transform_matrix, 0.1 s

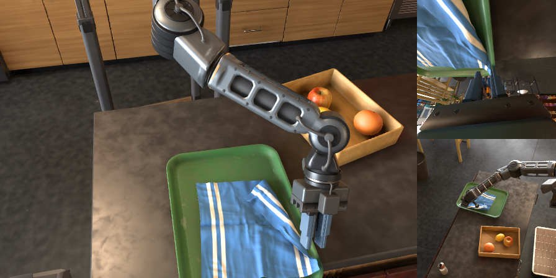R 1068 90 65, 48 -21 -85, 15 98 -16, 21. Camera 1357 -229 750, -65 22 -72, 31 95 0
matrix: -0.866 0.150 0.477 1.068 0.052 0.976 -0.212 0.090 -0.497 -0.159 -0.853 0.065; gripper: 0.021

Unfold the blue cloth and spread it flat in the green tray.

matrix: -0.876 0.210 0.434 1.055 0.141 0.973 -0.185 0.087 -0.461 -0.101 -0.882 0.077; gripper: 0.022
